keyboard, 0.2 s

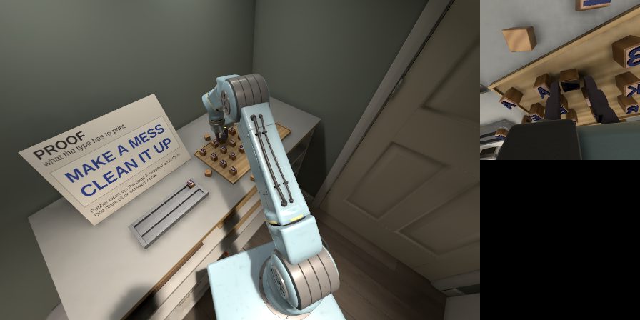R -98 603 662, 1 100 -1, 83 0 55, 34. Head -18 49. Camera 645, 0 75 66, 100 0 0

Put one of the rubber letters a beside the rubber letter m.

> f4 w1
